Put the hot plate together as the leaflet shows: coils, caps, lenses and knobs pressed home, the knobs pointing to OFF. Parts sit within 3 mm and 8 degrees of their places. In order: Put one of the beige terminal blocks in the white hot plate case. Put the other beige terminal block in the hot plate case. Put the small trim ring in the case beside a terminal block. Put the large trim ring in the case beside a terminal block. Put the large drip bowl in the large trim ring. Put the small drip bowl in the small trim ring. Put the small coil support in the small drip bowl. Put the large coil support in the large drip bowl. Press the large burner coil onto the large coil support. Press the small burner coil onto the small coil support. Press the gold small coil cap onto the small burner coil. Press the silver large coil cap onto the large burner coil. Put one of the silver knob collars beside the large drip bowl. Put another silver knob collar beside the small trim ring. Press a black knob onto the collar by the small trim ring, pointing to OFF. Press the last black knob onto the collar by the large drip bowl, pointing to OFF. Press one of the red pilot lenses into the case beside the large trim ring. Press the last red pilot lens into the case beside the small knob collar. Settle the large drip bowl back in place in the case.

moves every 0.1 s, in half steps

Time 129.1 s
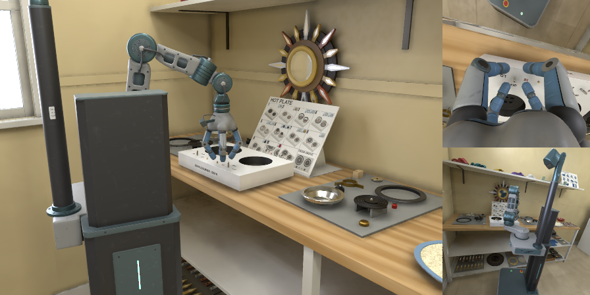C515 R504601590500600500495500600042t500469657i531500657m500531657r468500657e439506581

B431501486
B433501486
B436501487
B438501488
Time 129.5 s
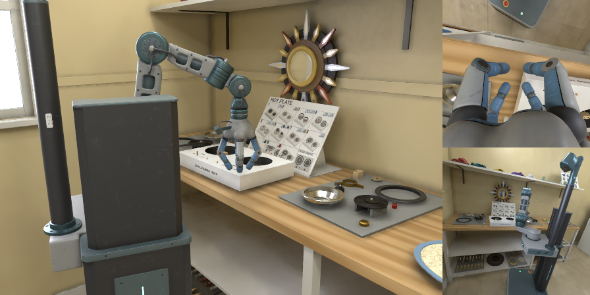C515 R516601562500600500498500600042t500469657i531500657m500531657r468500657e453506552

B441501489
B444501489
B448501490
B451501491
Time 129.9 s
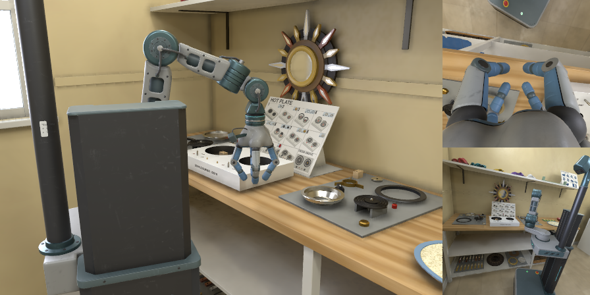C515 R528601532500600500503500600042t500469657i531500657m500531657r468500657e463506528

B455500492
B459500493
B464500492
B468500492
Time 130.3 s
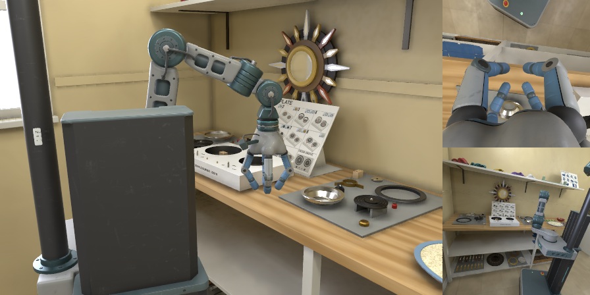C515 R535601512500600500505500600042t500469657i531500657m500531657r468500657e469506510

B473500494
B478500495
B483500496
B487500497
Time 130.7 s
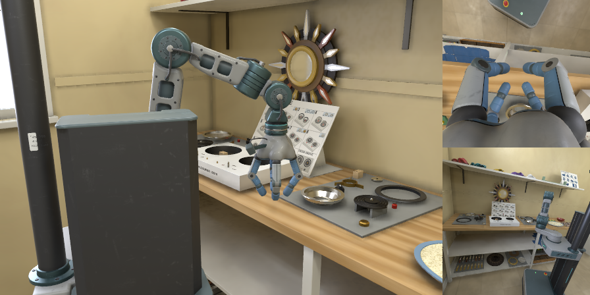C515 R538601501500600500506500600042t500469657i531500657m500531657r468500657e473506500

B492500498
hold
B502500495
B505500487
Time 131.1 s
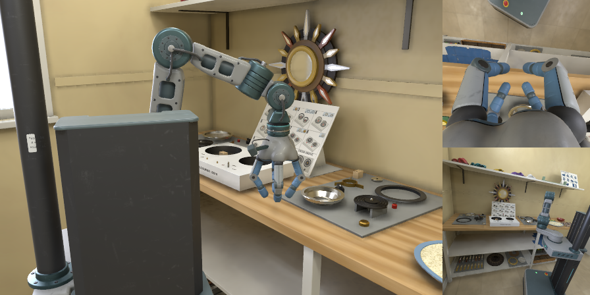C515 R539601499500600500507500600042t500469657i531500657m500531657r468500657e474506498

B508500477
B510500469
R500500500 B513500462
B515500455
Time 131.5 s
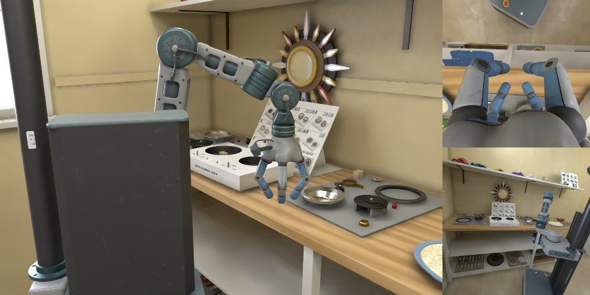C515 R543601496500600500515500599042t500469657i531500657m500531657r468500657e477506500

B518499448
B520499441
B522499436
B523499432
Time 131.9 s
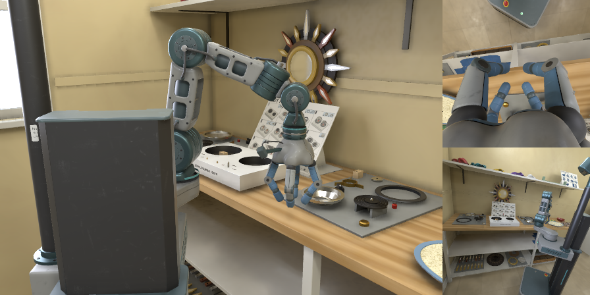C515 R549601488500600500532500595042t500469657i531500657m500531657r468500657e485506504

R500500498 B525498427
B527498422
B528498420
B528498419
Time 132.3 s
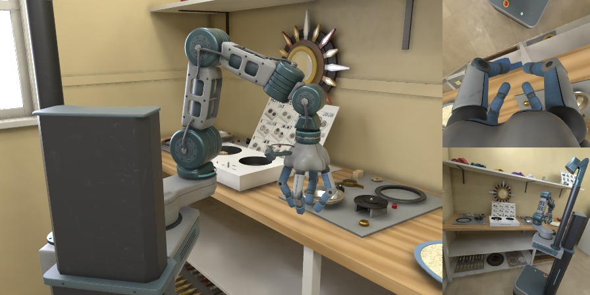C515 R555601477500600500553500585042t500469657i531500657m500531657r468500657e497506507

B528498417
B528497417
B528497418
B528497421
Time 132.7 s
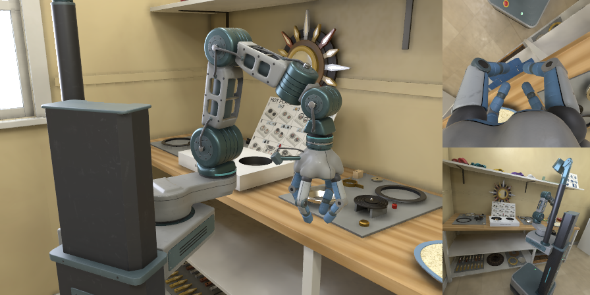C515 R558601463500600500573500569042t500469657i531500657m500531657r468500657e509506506

B527498425
B526498428
B524498431
B522498435
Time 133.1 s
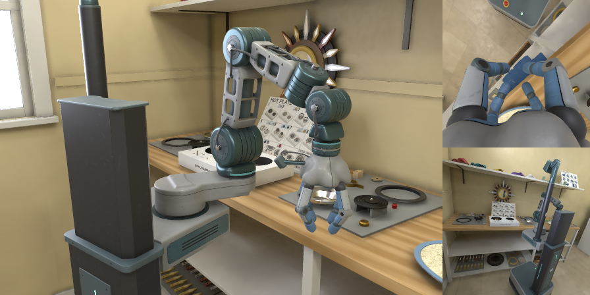C515 R558601450500600500586500550042t500469657i531500657m500531657r468500657e521506504

B520498442
R500500500 B519498448
B516499455
B514499462
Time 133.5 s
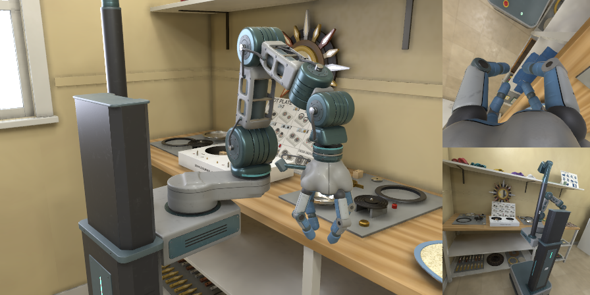C515 R557601442500600500593500537042t500469657i531500657m500531657r468500657e528506500

R500500500 B511499469
B508499476
B505499484
B503499492
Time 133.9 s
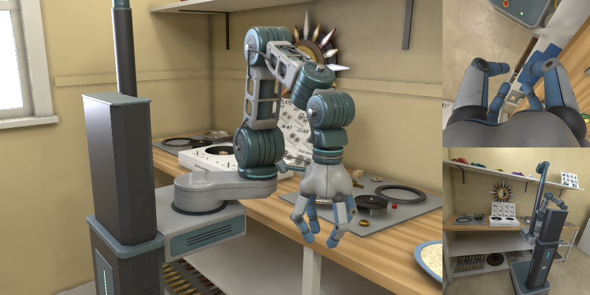C515 R555601438500600500596500529042t500469657i531500657m500531657r468500657e531506498

R500500502
hold
hold
hold
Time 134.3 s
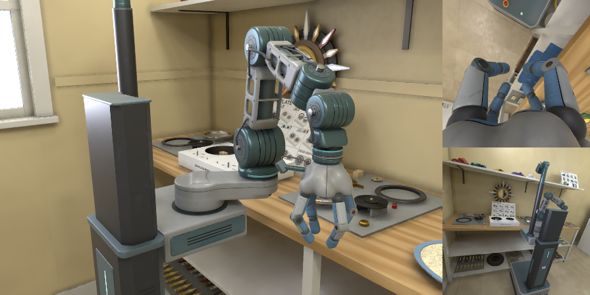C515 R555601438500600500596500528042t500469657i531500657m500531657r468500657e532506498

R508500520500496500500 B500500500
R519502544500494500500
R535502580500492500500
R547504605500492500500
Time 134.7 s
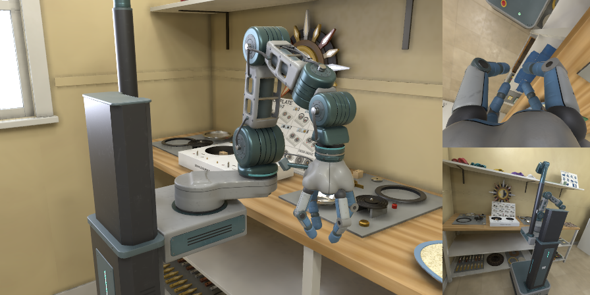C515 R558602444500600500595500530042t500469657i531500657m500531657r468500657e531505505

R552506619500492500500
R554506621500492500500
R554506619502492500500
R554504619502492500500
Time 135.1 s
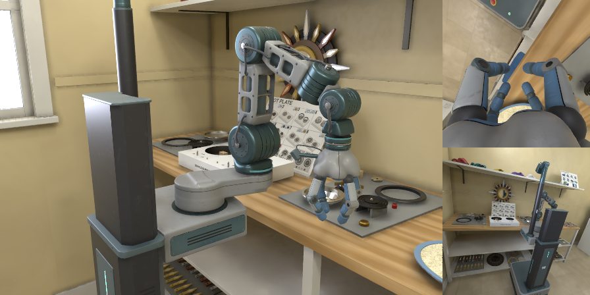C515 R571603471500600500593500537042t500469657i531500657m500531657r468500657e527505519

R552504619502492500500
R552506619500492500500
R554506617500492498500
R554506617502492498500
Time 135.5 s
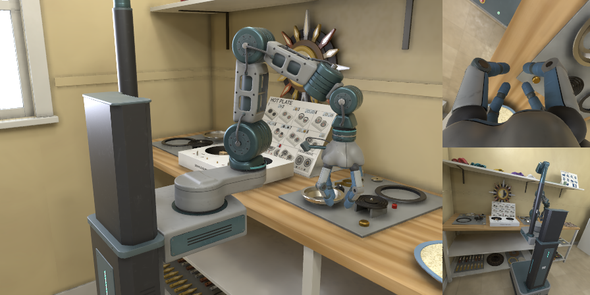C515 R582604496500600499591501542042t500469657i531500657m500531657r468500657e525505526

R554506619502492500500
R554506619502492500500
R554506619502492498500
R552506619502492498500
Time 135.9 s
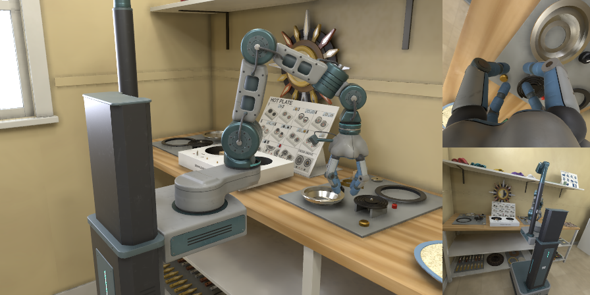C515 R593605521500600500588501547042t500469657i531500657m500531657r468500657e530506532

R554506617500492498500
R554506617500492498500
R554508619502492500500
R554508619502492500500
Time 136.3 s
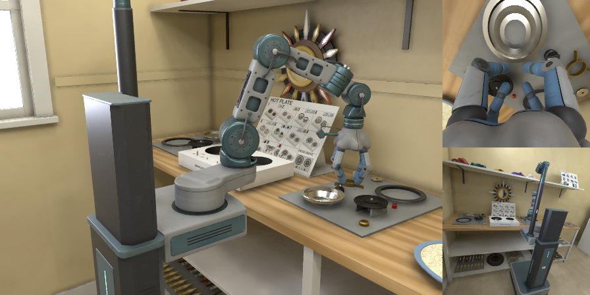C515 R604607547499600499586501552042t500469657i531500657m500531657r468500657e540510539

R556508617502492498500
R556506617502492498500
R554506617502492498500
R556508617502494498500
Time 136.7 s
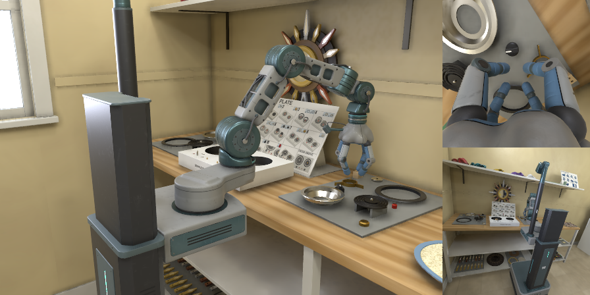C515 R614608569499600500583501556042t500469657i531500657m500531657r468500657e552518550

R556508617502494498500
R554508615502492498500
R549508603502492498500
R545506585502492498500
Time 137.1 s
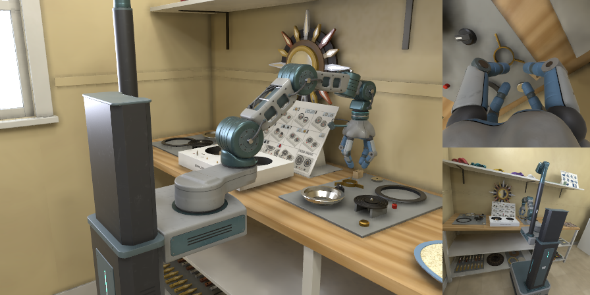C515 R626610596500600500580500560042t500469657i531500657m500531657r468500657e563534562

R535504562502494498500
R525504540500496500500
R512502518
R506502504
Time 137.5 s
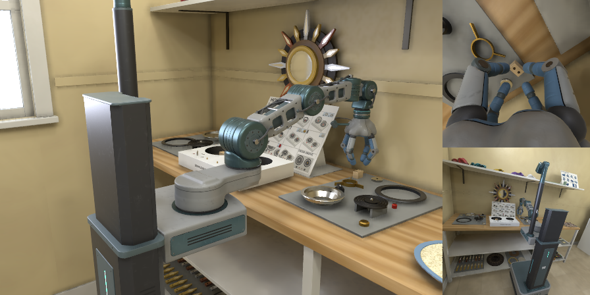C515 R630611606500600499578501563042t500469657i531500657m500531657r468500657e570549567

R504498498502500498500
hold
hold
hold
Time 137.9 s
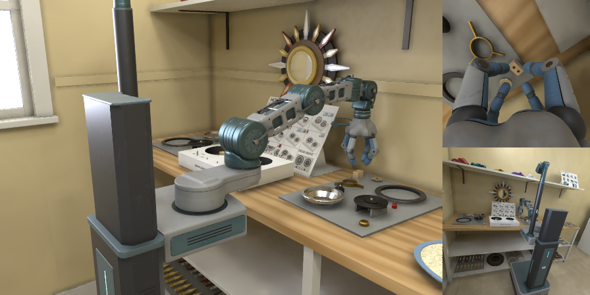C515 R631611606500600500578500563042t500469657i531500657m500531657r468500657e570548566

R500514500
R502530500
R502540500
R502542500
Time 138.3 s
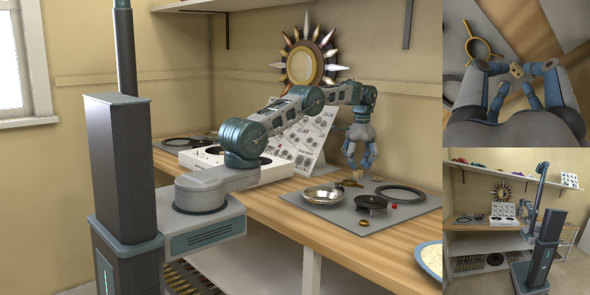C515 R631616606500600500578500563042t500469657i531500657m500531657r468500657e570549567

R500534500500500500500
R500526500
R500514500
R500508498t500505500i495500500m500494500r505500500
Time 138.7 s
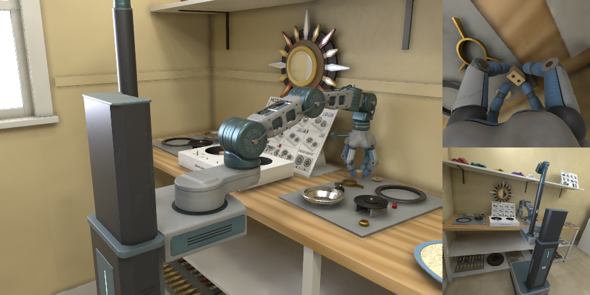C515 R631622606500600500578500563042t500469657i531500657m500531657r468500657e571550567

Rt500511500i489500500m500488500r511500500
R500500500t500511500i488500500m500488500r511500500
Rt500511500i488500500m500489500r511500500
Rt500503498i498500498m500494497r502500498
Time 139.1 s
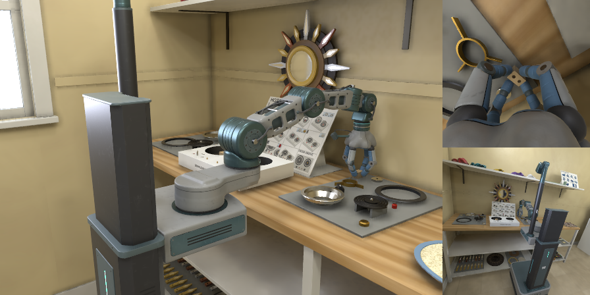C515 R631622606500600500578500563029t500476659i520500658m500525659r479500657e570550567

Rt500508495i492500495m500485492r508500495
Rt500513491i484500489m500476486r515500490
Rt500515492i483500490m500476486r516500491
Rt500514493i485500492r513500493
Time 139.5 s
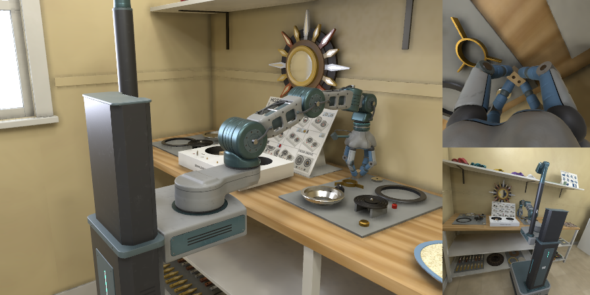C515 R631622606500600500578500563028t500477657i518500655m500524658r483500654e570550567

Ri486500492
hold
hold
R500478500
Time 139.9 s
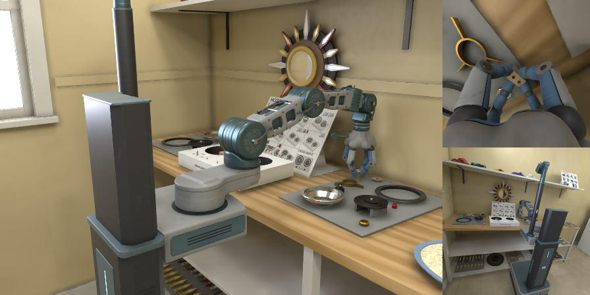C515 R631622606500600500578500563028t500477657i518500655m500524657r483500654e571550567

R498450496
R484418484
R466398466500498500500e456414485
R437404447500482500500e426386475
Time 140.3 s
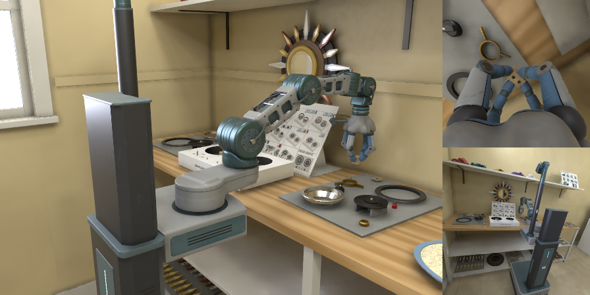C515 R627604601501600501576499564028t500477657i518500655m500524657r483500654e566539565

R413428431498466502500e403380463
R397450425498456502500i487500493e393390455
R387462428498454502500e387408454
R379470440498454502500
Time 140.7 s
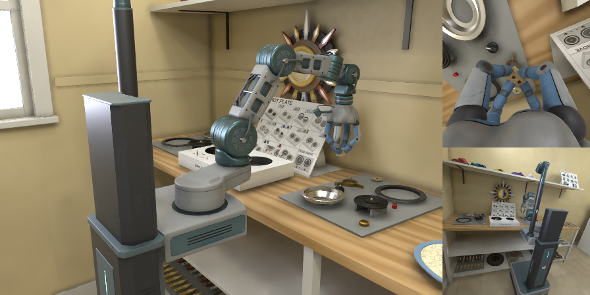C515 R605594587501600501553499585028t500477657i518500655m500524657r483500654e544516556

R373474454498456502500
R370478472498456502500
R366482490498454502500
R366484516498454502500
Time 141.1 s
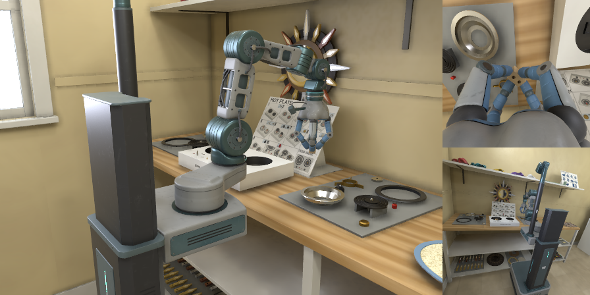C515 R578590582501600501524499597028t500477657i518500655m500524657r483500654e520506548

R371488538498454502500
R379492560498454502500
R387498576498456502500
R397504589500456502500t500514493i488500494m500476487r512500494e464500522
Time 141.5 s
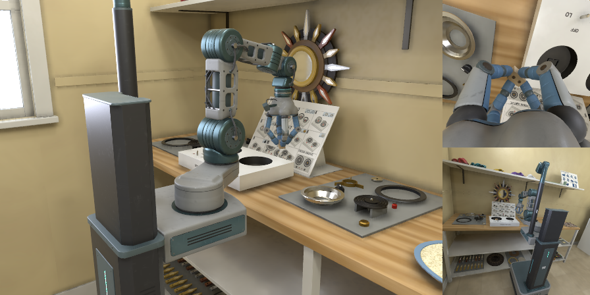C515 R553589595501600500492500600028t500477657i518500655m500524657r483500654e504505546

R407516595500456502500
R419536599500454502500
R433556593500456500500
R455574569502456500500
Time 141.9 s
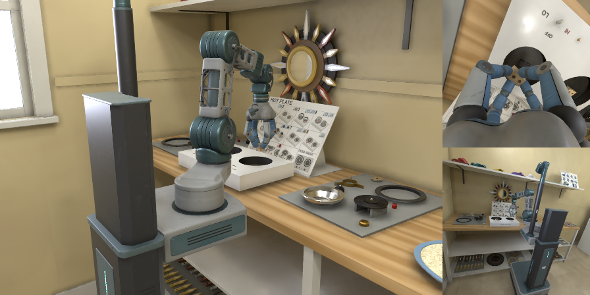C515 R537597615500600499460501592028t500477656i518500655m500524657r482500654e502506556

R473580542502456500500
R490568518502466502500
R498550506502476500500
R502526500502488500500
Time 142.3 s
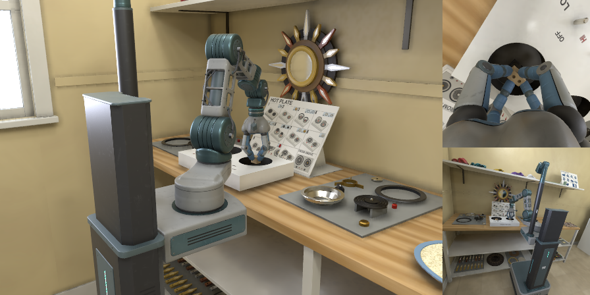C515 R535610619500600500441500581028t500477656i518500655m500524657r482500654e505508564

Ri489500495m500475486
hold
hold
hold
R500502500500500504500
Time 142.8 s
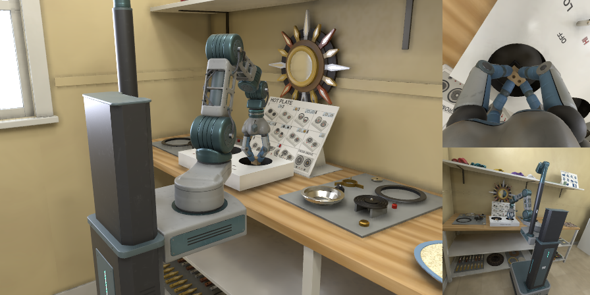C515 R535611619500600500440500580028t500477656i519500655m500524657r483500654e506508564

R500506502500500510500
R502510502498500516500
R502510502498500518500
R500510502500500514500
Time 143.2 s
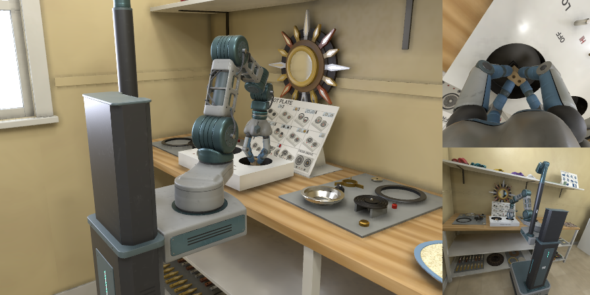C515 R535612619490600499441495580028t500477656i519500655m500524657r483500654e511509567

R500508500500500508500
R500506500
R500508500
R502508498
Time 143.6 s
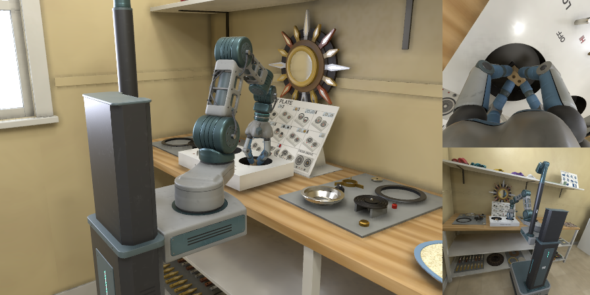C515 R535614619487599499441493580028t500477656i519500655m500524657r483500654e513510568

R506504498
R510502498
R512502498t500515493i490500495m500474485r511500494
R506502500500500496500
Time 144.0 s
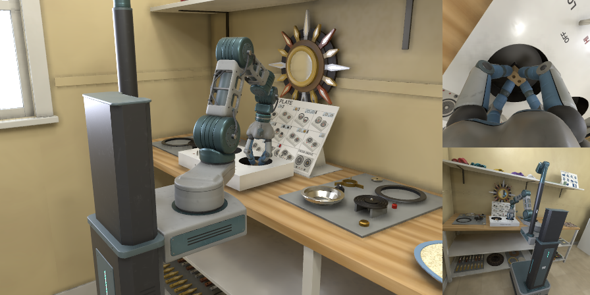C515 R536615619487599499441493580028t500477656i519500655m500524657r483500654e514511568

R500504500500500490500
R496508500502500486500
R494508500502500482500
R494506500502500482500
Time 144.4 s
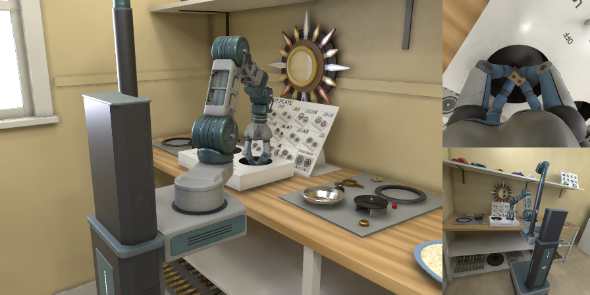C515 R535616619495600500440497580028t500477656i519500655m500524657r483500654e510510567

R494504500
hold
R500502500
hold
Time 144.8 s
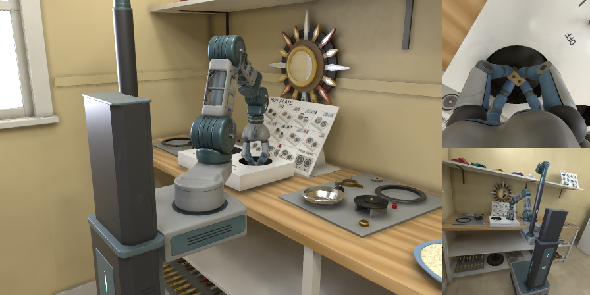C515 R535616619500600500440500580027t500477656i518500655m500523657r482500654e507509567

Ri491500496r511500495
hold
Rt500512494i493500497m500478488r509500496
Rt500505498i497500499m500491496r503500498
Rt500499500i501500500m500501500r499500500
Rt500497500i503500500m500503500r497500500
Rt500495500i505500500m500505500r495500500
Rt500493500i510500501m500506500r490500501
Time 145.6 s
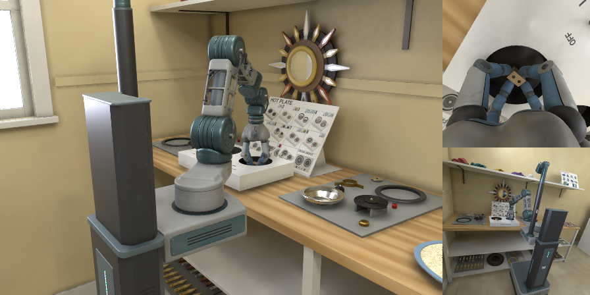C515 R535617619500600500440500580036t500472657i522500656m500528657r478500655e507509567

Rt500495500r491500502
Rt500498500i507500501r493500502
Rt500500501i504500501r496500502
Rt500500501r497500501
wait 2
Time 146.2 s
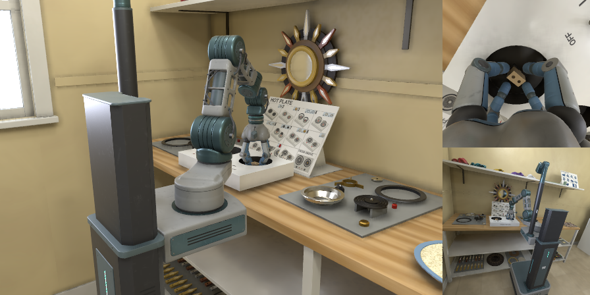C515 R535617619500600500440500580044t500469658i531500657m500531657r469500657e507509567

R500478500
R502450498
R512414488
R530394474500502500500t500494500i506500500m500506500r494500500e481486450
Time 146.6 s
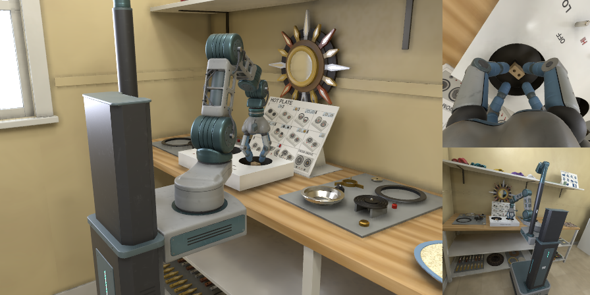C515 R535607618500600500440500580044t500469658i531500657m500531657r469500657e505507562

R559408449500510500500t500483500i517500500m500517500r483500500
R585440429498518500500
R605474417498522500500i512500500
R611492416500524500500
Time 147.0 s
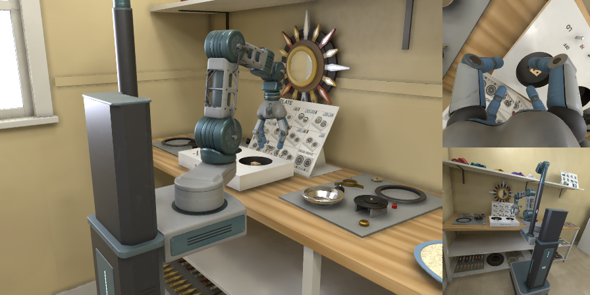C515 R552593605500600500449500586075t500452658i546500657m500547658r453500657e507506552

R611504418500524502500
R615510422498522500500
R617516426498522500500
R617518430500522500500
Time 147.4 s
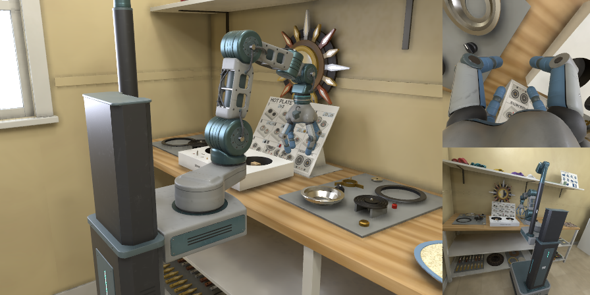C515 R575595589499600500464500593077t500452658i548500657m500548657r452500657e520506549

R619520432500524498500
R621522436500524498500
R621522442500522498500
R623524444500522498500
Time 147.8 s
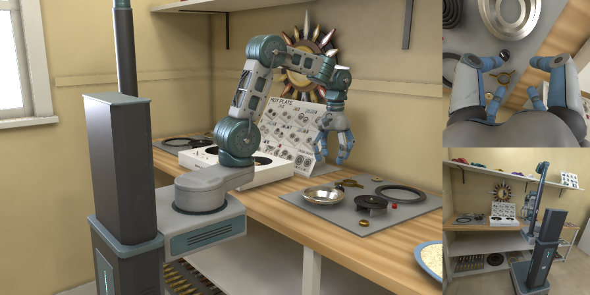C515 R600599575499600500480500598077t500452658i548500657m500548657r452500657e539510547

R625526448500524498500
R625526452500524498500
R627528458500522498500
R625530460500522498500
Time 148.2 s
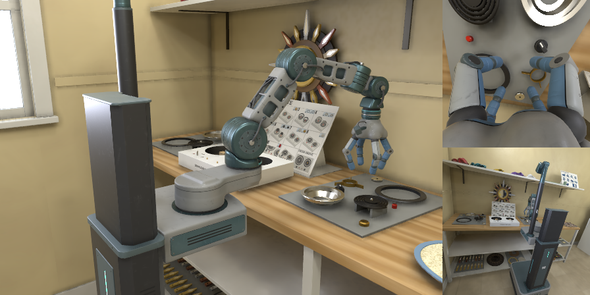C515 R627604564499600500497500600077t500452658i548500657m500548657r452500657e561521544

R616528468500522498500
R598524477500522498500
R572518485502518498500
R548514491502512498500
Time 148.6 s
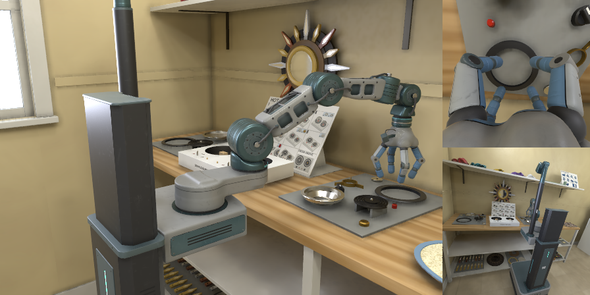C515 R647610558499600500512500599077t500452658i548500657m500548657r452500657e578538540

R524506498500506498500
R508502502500502498500
hold
hold
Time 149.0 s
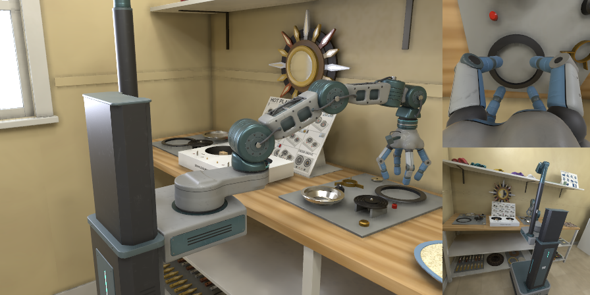C515 R650611558500600500514500599077t500452658i548500657m500548657r452500657e581542540

hold
R500526502
R502552502
R502560500
